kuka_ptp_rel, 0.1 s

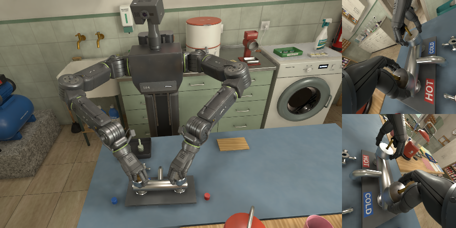R joints 98 31 -113 82 95 -36 7, 618 -75 90, 0 0 -100, 72 70 0, 53, tips 13 6 104, 20 72 106, 5 71 105, -8 36 47, -18 35 43. L joints 100 30 -115 81 100 -35 3, 619 76 92, 0 0 -100, -70 72 0, 53, tips 13 -6 105, 20 -71 105, 5 -72 105, -9 -36 47, -18 -35 43. Torso joints 680. Base. Camera 1136 67 735, -82 -1 -57, 3 100 -6

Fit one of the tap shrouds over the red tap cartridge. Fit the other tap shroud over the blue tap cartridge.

R: PTP_REL {A1 0.67, A2 0.50, A3 1.39, A4 0.09, A5 2.15, A6 -1.86, A7 -2.97}
R: GRIP(65.7)
R: SET_thumb({thumb_x 0.0, thumb_y -5.4, thumb_z 0.0})
R: SET_index({index_x 0.0, index_y 5.5, index_z 0.1})
R: SET_middle({middle_x 0.0, middle_y 5.5, middle_z 0.0})
R: SET_little({little_x -0.4, little_y -0.6, little_z 2.0})
L: PTP_REL {A1 1.14, A2 0.22, A3 0.42, A4 -0.03, A5 2.24, A6 -1.26, A7 -2.27}
L: GRIP(64.8)
L: SET_thumb({thumb_x 0.1, thumb_y 5.7, thumb_z 0.0})
L: SET_index({index_x 0.0, index_y -5.6, index_z 0.0})
L: SET_middle({middle_x 0.0, middle_y -5.6, middle_z -0.2})
L: SET_ring({ring_x 0.2, ring_y 1.2, ring_z 3.3})
L: SET_little({little_x -0.5, little_y 1.2, little_z 1.3})
